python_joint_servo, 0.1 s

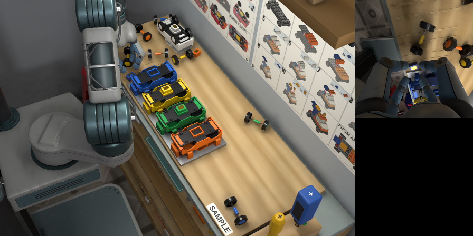R joints 38 -110 31 92 16 65 107, 358 248 78, 6 -18 -98, 66 -73 18, 41, tips 0 -30 157, 31 0 157, 0 30 157, -30 0 157. Torso joints 545. Base. Camera 51 -813 1135, 26 57 -78, 91 -42 0
arm.servo_j([0.656, -1.915, 0.549, 1.606, 0.276, 1.128, 1.859])
arm.gripper.move(0.041)
arm.move_thumb(0.000, -0.030, 0.157)
arm.move_index(0.031, 0.000, 0.157)
arm.move_middle(0.000, 0.030, 0.157)
arm.move_ring(-0.030, 0.000, 0.157)
torso.move(0.545)
base.move(0.000, 0.000, 0.000)

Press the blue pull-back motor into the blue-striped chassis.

arm.servo_j([0.668, -1.919, 0.560, 1.617, 0.257, 1.106, 1.866])
arm.move_index(0.030, 0.000, 0.157)
